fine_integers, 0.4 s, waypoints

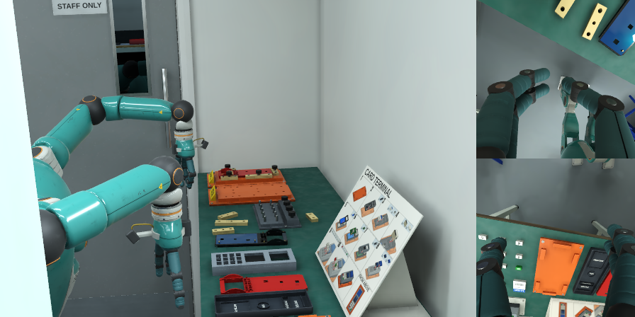R 325 -368 171, 0 1 -100, 0 100 1, 126, tips 0 -75 146, 12 74 147, -12 74 147. L 528 342 164, 1 0 -100, 17 -99 0, 15, tips 0 16 145, 12 -16 147, -12 -16 147. Base. Camera 123 -1468 720, 30 92 -25, 95 -31 -4
32490,-36761,17108,-18,-31411,-216,12610,0,-7488,14559,1152,7363,14674,-1152,7363,14674,52836,34165,16398,31262,2695,76,1491,0,1649,14524,1151,-1551,14668,-1151,-1552,14668,0,0,0

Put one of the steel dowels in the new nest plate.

32568,-36782,17072,-18,-31397,-209,12610,0,-7487,14559,1152,7360,14675,-1151,7360,14675,52912,34143,16358,31259,2695,70,1510,0,1672,14532,1151,-1546,14697,-1151,-1546,14697,3616,6739,-815
